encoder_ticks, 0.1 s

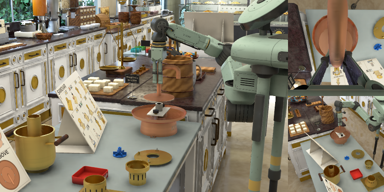R joints 64 114 -61 100 -60 111 -148, 641 -53 252, 0 0 -100, -27 96 0, 19. Torso joints 551. Base. Camera -337 1616 668, 52 -82 -25, -84 -54 0
2774,3342,1349,3181,1368,3313,366,19,551,0,0,2048

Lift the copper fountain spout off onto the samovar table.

2772,3346,1351,3174,1370,3318,365,1,551,0,0,2048
